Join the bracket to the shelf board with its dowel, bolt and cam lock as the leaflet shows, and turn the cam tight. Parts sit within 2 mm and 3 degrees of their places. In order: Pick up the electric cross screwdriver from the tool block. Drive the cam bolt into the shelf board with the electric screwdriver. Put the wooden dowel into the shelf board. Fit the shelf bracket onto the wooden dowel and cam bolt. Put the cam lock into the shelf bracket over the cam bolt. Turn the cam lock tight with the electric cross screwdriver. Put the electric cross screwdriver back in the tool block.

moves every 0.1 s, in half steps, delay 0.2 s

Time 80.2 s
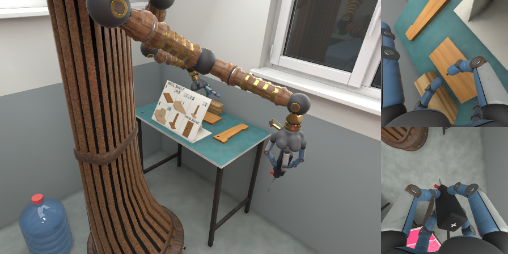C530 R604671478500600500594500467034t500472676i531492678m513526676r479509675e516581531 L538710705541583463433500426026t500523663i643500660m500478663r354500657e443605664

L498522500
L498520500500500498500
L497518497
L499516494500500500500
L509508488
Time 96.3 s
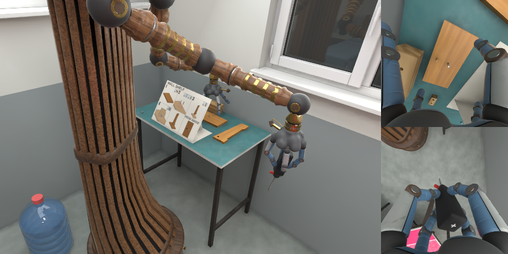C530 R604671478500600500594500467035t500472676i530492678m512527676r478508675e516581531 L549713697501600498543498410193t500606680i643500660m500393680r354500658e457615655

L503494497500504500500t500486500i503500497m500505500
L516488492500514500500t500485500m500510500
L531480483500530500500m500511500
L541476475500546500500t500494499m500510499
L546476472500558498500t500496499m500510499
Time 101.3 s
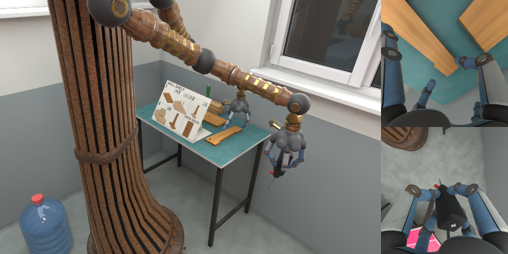C530 R604671478500600500594500467035t500472676i530492678m512526676r478509675e516581531 L589722654500600501429500571076t500548679i640500663m500452679r354500657e499600666

L468470478498502501500
L468506495
L479522501
L491524502
L496514499
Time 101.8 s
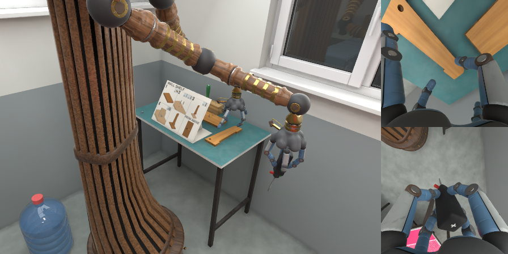C530 R604671478500600500594500467035t500472676i530492678m512526676r478509675e516581531 L580716648500600500430500572076t500548679i640500663m500452679r354500657e489599670

hold
hold
hold
hold
hold
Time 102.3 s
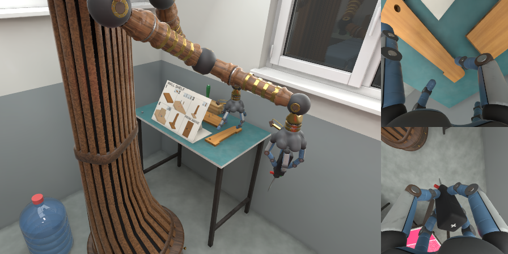C530 R604671478500600500594500467035t500472676i530492678m512526676r478509675e516581531 L580719649499600500430500572076t500548679i640500663m500452679r354500657e489600669

L496512499
L494528499
L492538498502502499500
L492542498
L492538498500500498500
L494530499
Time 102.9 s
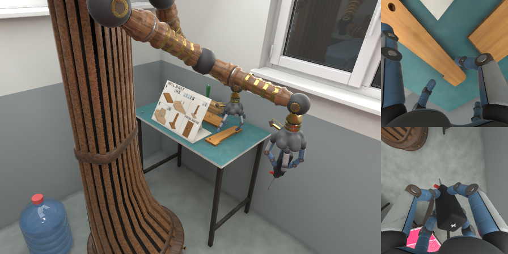C530 R604671478500600500594500467035t500472676i530492678m512526676r478509675e516581531 L579725649500600500431499572076t500548679i640500663m500452679r354500657e490603667

L496522499
L498518500
L498510500
hold
hold
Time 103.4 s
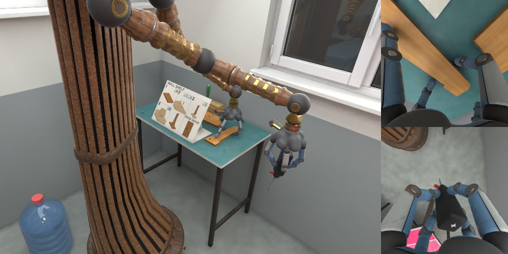C530 R604671478500600500594500467035t500472676i530492678m512526676r478509675e516581531 L579734649500600500431500572076t500548679i640500663m500452679r354500657e492606663

Lt500495500m500504501
hold
Lt500495500
Lt500495500m500506500
Lt500495500
Lt500495500m500506500
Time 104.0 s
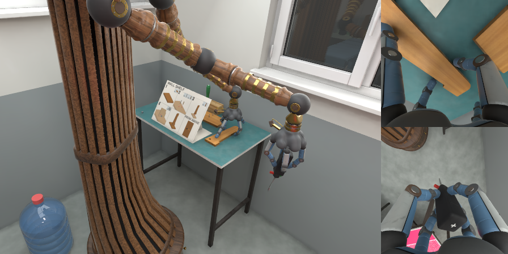C530 R604671478500600500594500467035t500472676i530492678m512526676r478509675e516581531 L579734649501600500431500572069t500543679i640500663m500455679r354500657e492606662

Lt500495500m500505500
Lt500500499m500505500
Lt500501500m500502500
Lt500496498i505500495m500505498r501500501
Lt500491498i502500498m500508497r506500505
Lt500489497i497500502m500511496r507500506
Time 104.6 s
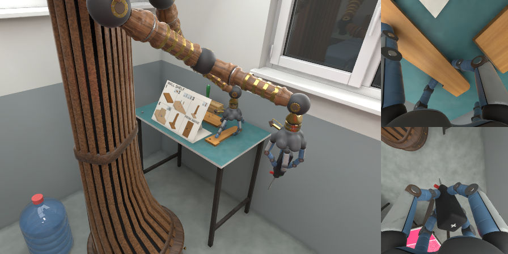C530 R604671478500600500594500467035t500472676i530492678m512526676r478509675e516581531 L579734649501600500431500572058t500539679i640500663m500462679r354500657e492606662

Lt500491497i495500504r508500506
Li494500504m500512496r508500506
Li494500504r508500506
Li494500504r508500505
Lr508500505
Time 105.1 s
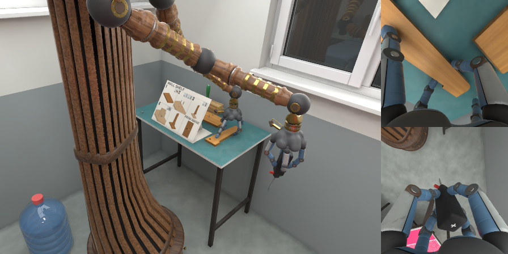C530 R604671478500600500594500467035t500472676i530492678m512526676r478509675e516581531 L579734649500600500431500572055t500536679i635500667m500462679r364500665e492606662

Li496500503r508500505
Lr508500505
Lr509500505
Lr509500504
L497490497
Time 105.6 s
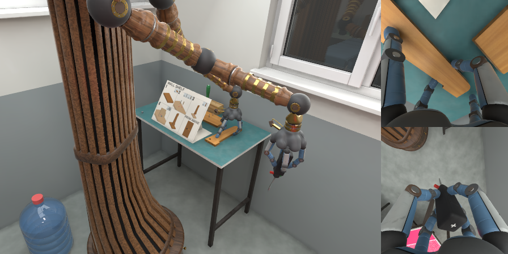C530 R604671478500600500594500467035t500472676i530492678m512526676r478509675e516581531 L579734649499600499431500572055t500537679i633500668m500462679r376500673e493606662

L497472497
L495444495
L492418492
L486402489
L479400483e477466538
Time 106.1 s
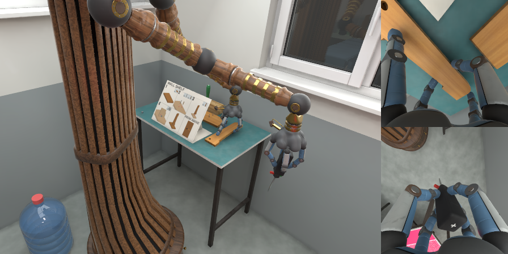C530 R604671478500600500594500467035t500472676i530492678m512526676r478509675e516581531 L578726648500600500431500572055t500536679i628500672m501462679r384500676e490604665

Rm492458471 L474402478e477466536
L472406473e476476525
L467408467e462502503
L464412463e461506499
L458416459
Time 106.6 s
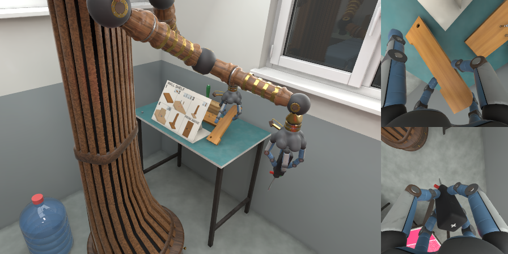C530 R604671478500600500594500467034t500472676i530492678m513526676r478509675e516581531 L572699643501600501431500572055t500536679i628500672m500462679r384500676e479596675

L453420456e468506497
L450424449e463522481
L450426441e475516486
L473436424500496502500
L509456399500490502500
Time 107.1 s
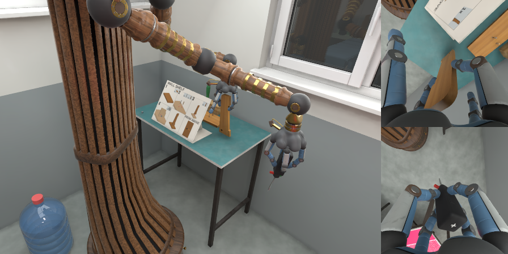C530 R604671478500600500594500467034t500472676i530492678m513526676r478509675e516581531 L561677631501600501431500572054t500536679i628500672m500463679r384500676e466598674

L539472388499482504500e594538461
L551482391500476502500e600538452
L544484420500474500500e572536449
L527484463500474500500e537526464
L504486519499470498500e504492507
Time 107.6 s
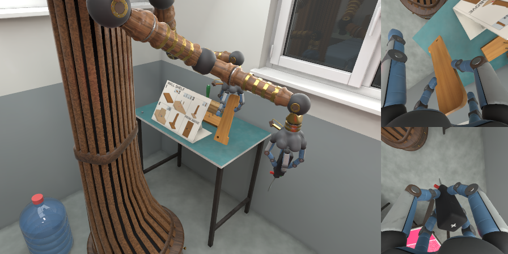C530 R604672478500600500594500467034t500472676i530492678m513526676r478509675e516581531 L567668604500600501420500560054t500536679i628500672m501463679r384500676e480606665

L478490575499464498500e462472540
L461492612499456498500e424478535
L454496625498448500500e406492515
L454498625500444500500e409498501
L458498617502444500500e421500496
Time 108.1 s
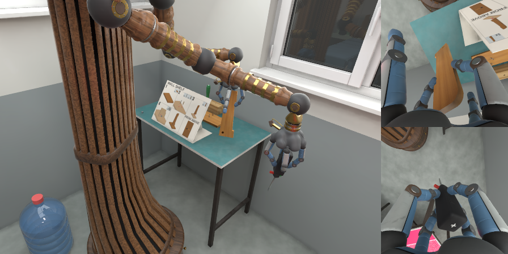C530 R604671478500600500594500467034t500472676i530492678m513526676r478509675e516581531 L565666620501600500404501528054t500536679i628500672m501463679r384500676e474605667

L459496614502446500500e432500492
L456496615500446500500e439500490
L453498618500446500500
L452498624502448500500
L454496627502450500500
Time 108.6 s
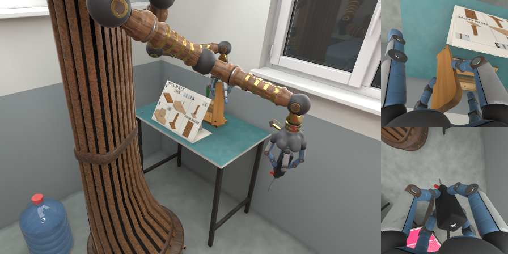C530 R604672477500600500594500467034t500472676i530492678m513526676r478509675e516581531 L553666653501600500403501475054t500536679i628500672m500463679r384500676e451605665

L456496625502452500500
L461492622502458500500
L466488617502466500500
L487478591502476500500
L518466554502484499500
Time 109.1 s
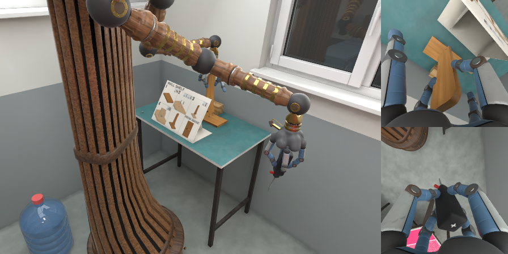C530 R604671478500600500594500467034t500472676i530492678m513526676r478509675e516581531 L542666688500600499424500435054t500536679i628500672m500463679r384500676e441605663

L539476517504492499500
L543502492504498501500
L533522483
L513526489
L499518496
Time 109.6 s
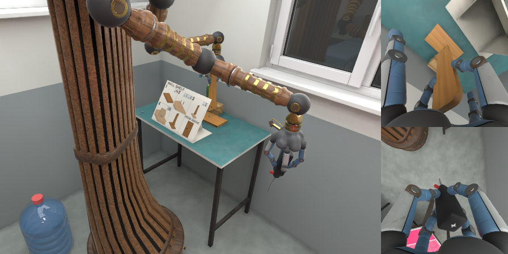C530 R604671478500600500594500467034t500472676i530492678m513526676r478509675e516581531 L549664698500600500432500427054t500536679i628500672m500463679r384500676e448602669

L494506499500500498500
hold
hold
hold
hold
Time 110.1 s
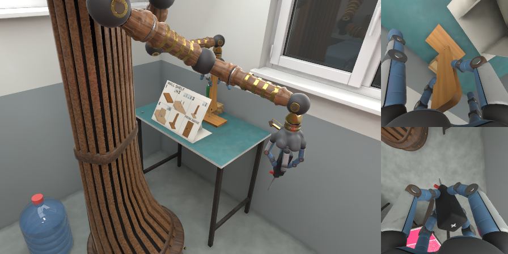C530 R604671478500600500594500467034t500472676i530492678m513526676r478509675e516581531 L550668697500600500432500427054t500536679i628500672m501463679r384500676e449603667

hold
L497496497
hold
hold
hold
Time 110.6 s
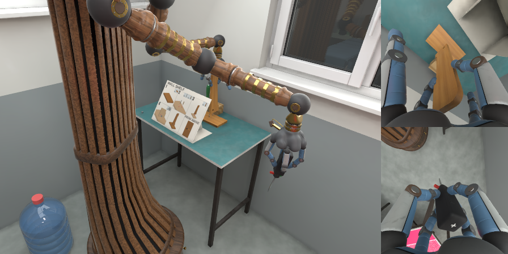C530 R604671478500600500594500467034t500472676i530492678m513526676r478509675e516581531 L550668697500600500432500427054t500536679i628500672m501463679r384500676e449603667

L499498496501500502500t500489496i503500498m500516493r498500500
L501502496503498507500t500478489i505500497m500531483r495500498
L501504496502498509500t500467481i504500497m500546470
L499502496503498507500t500466479i501500499m500548468r500500499
L497500495501500504500t500466480i499500501r503500501
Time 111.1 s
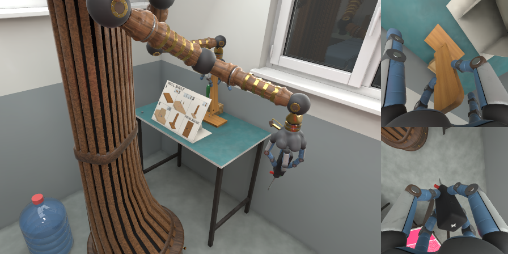C530 R604671478500600500594500467034t500472676i530492678m513526676r478509675e516581531 L550668697498600501432499427052t500535678i629500671m501463678r381500676e451603668

Li495500503
Lm499548468r503500502
Li497500502
Li497500501
L498496500
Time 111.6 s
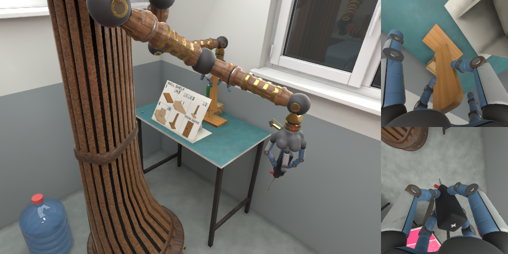C530 R604671478500600500594500467034t500472676i530492678m513526676r478509675e516581531 L551669696494600502432497427051t500534678i626500672m501463678r383500676e453602669

hold
Li495500502
Li494500503
L497498497504500501500
L497498497505500503500i495500502
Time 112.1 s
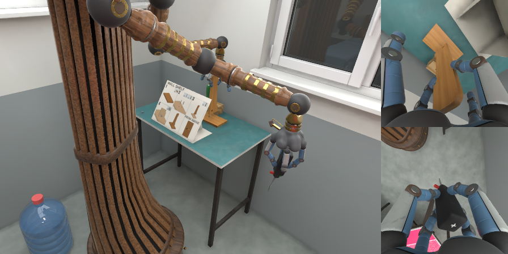C530 R604671478500600500594500467034t500472676i530492678m513526676r478509675e516581531 L551669696494600502432497427051t500534678i621500674m501463678r384500677e453602669

L497498497505498505500
L499500498505498505500
L499500498507500506500
Rt501529482i449506460m491458471 L497500497507500506500
hold
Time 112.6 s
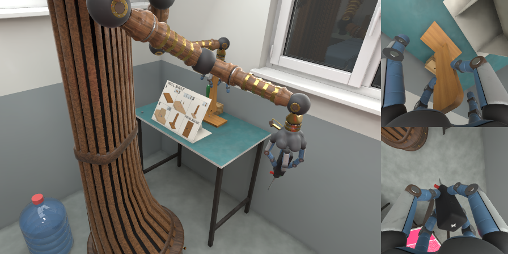C530 R604671478500600500594500467034t500472676i530492678m513526676r478509675e516581531 L551670696490599506433498426051t500534678i615500677m501463678r384500677e455602669

hold
hold
hold
hold
L498500500
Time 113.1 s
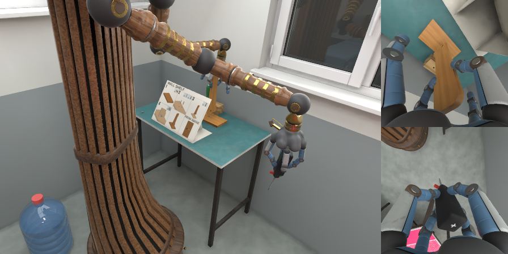C530 R604671478500600500594500467035t500472676i530492678m513526676r478509675e516581531 L550670696488599509433498426051t500534678i615500677m501463678r384500677e456602670

L496504499
L496504499
L496504499
L496506499
L496506499
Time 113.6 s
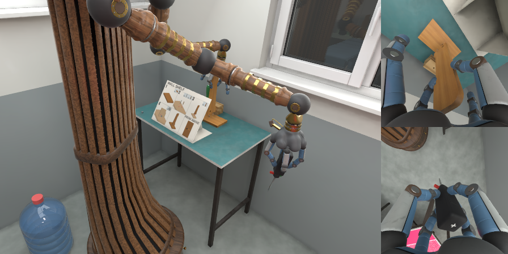C530 R604671478500600500594500467035t500472676i530492678m513526676r478509675e516581531 L550672696488599508433498426051t500534678i615500677m501463678r384500677e456602670

hold
hold
hold
L497494497
L497484497
L496484499500500500500
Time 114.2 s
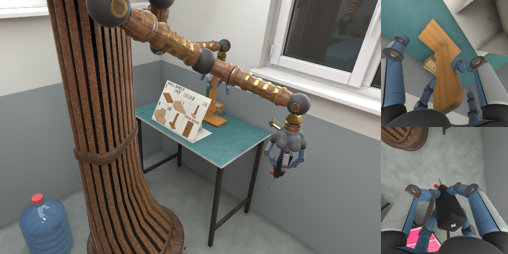C530 R604671478500600500594500467035t500472676i530492678m513526676r478509675e516581531 L550672697488599509433498426051t500534677i615500677m501463678r384500677e456602670

hold
hold
hold
L499498494
L502502490500502500500
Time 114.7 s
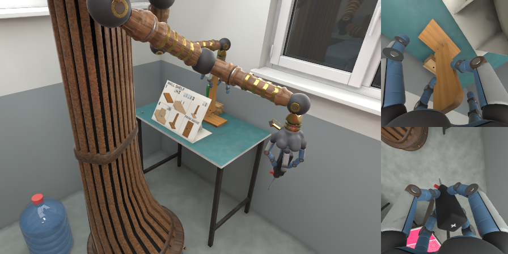C530 R604671478500600500594500467035t500472676i530492678m513526676r478509675e516581531 L550670697488599508433498426051t500534677i615500677m501463678r384500677e456602670

L502506492
L499506496
L499506498
L496506499
L496506499
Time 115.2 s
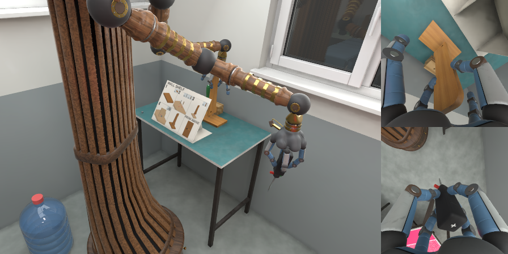C530 R604671478500600500594500467035t500472676i530492678m513526676r478509675e516581531 L551672695488599508432498427051t500534677i615500677m501463678r384500677e457602670

hold
hold
L496494499
L496484499
L496484499
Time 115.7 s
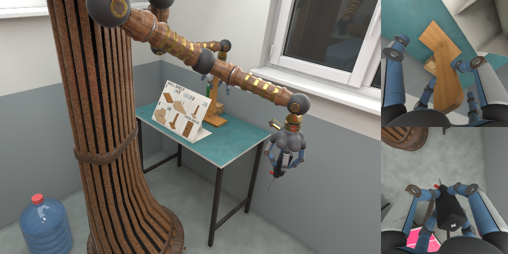C530 R604671478500600500594500467035t500472676i530492678m513526676r478509675e516581531 L551672695488599508432498427051t500534677i615500677m501463678r384500677e457602670

hold
hold
Lt500468481m498549467
hold
L496500501
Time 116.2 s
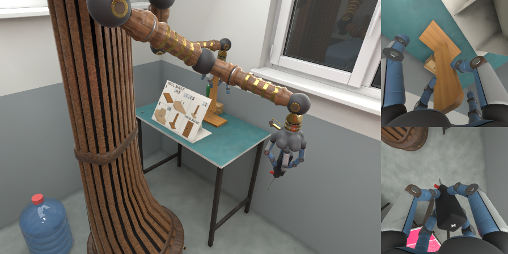C530 R604671478500600500594500467035t500472676i530492678m513526676r478509675e516581531 L551670695488599508432498426051t500534677i615500677m501463678r384500677e456602670

L493504503502498499500
L493506503
L496504499m501548467
L497504497
L497506497
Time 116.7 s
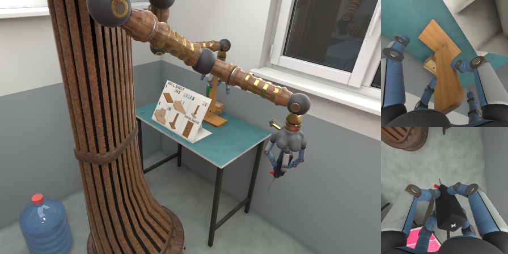C530 R604671478500600500594500467035t500472676i530492678m513526676r478509675e516581531 L551672696488599509433499426051t500534677i615500677m498463678r384500677e456602669

hold
hold
hold
L499494498t500468482m502549467
L497484497
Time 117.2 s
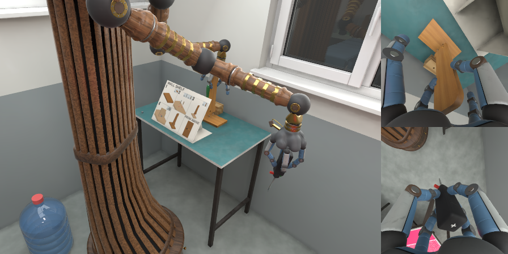C530 R604671478500600500594500467035t500472676i530492678m513526676r478509675e516581531 L550672696488599509433499426051t500534677i615500677m499463678r384500677e456602669

L496484499
hold
hold
hold
L499500496
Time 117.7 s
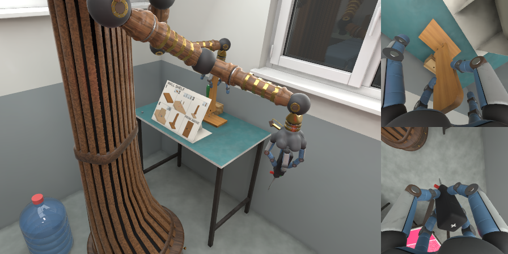C530 R604671478500600500594500467035t500472676i530492678m513526676r478509675e516581531 L550670696488599509433499426051t500534678i615500677m501463678r384500677e455602670

L501504494498500500500
L501506496
L499506498500500500500
L499506498
L497506497
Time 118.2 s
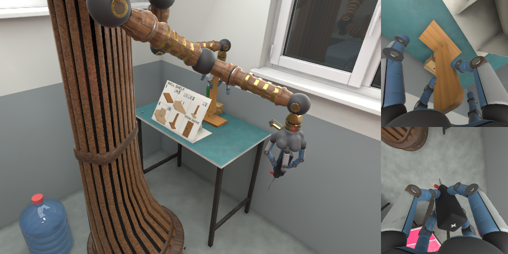C530 R604671478500600500594500467035t500472676i530492678m513526676r478509675e516581531 L551672696488599508433498426051t500534678i615500677m501463678r384500677e456602669

hold
L496506499
hold
hold
L497494497
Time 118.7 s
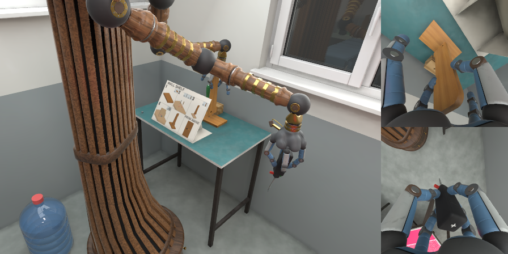C530 R604671478500600500594500467035t500472676i530492678m513526676r478509675e516581531 L551672695488599508433498426051t500534677i615500677m501463678r384500677e457602669

L495484497
L496484499
L496490499
hold
hold
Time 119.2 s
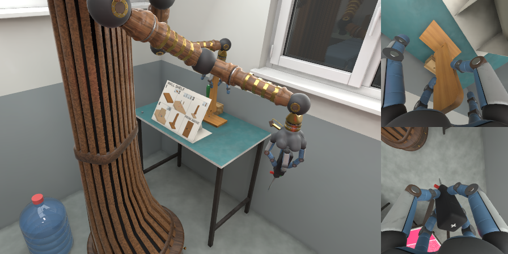C530 R604671478500600500594500467035t500472676i530492678m513526676r478509675e516581531 L551670696488599508433498426051t500534678i615500677m501463678r384500677e456602670

L494500501
L493502503
L494504501
L496506499m498549467
L496506499
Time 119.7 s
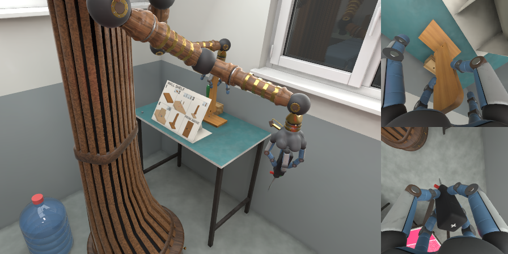C530 R604671478500600500594500467035t500472676i530492678m513526676r478509675e516581531 L551671696488599508433498426051t500534678i615500677m501463678r384500677e456602670

L499504498
hold
L497498497
hold
hold
hold
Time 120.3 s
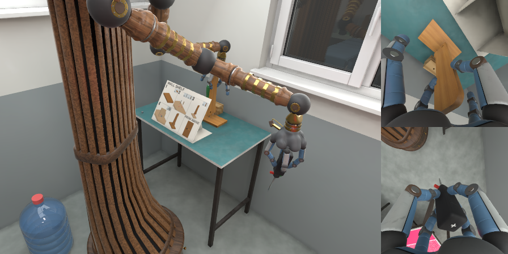C530 R604671478500600500594500467035t500472676i530492678m513526676r478509675e516581531 L550673696488599508433498426051t500534678i615500677m499463678r384500677e456603669

hold
L498504500500502500500m501549467
L498512500500504500500
L496516499500504500500
L497516497
L499516498
L499520498
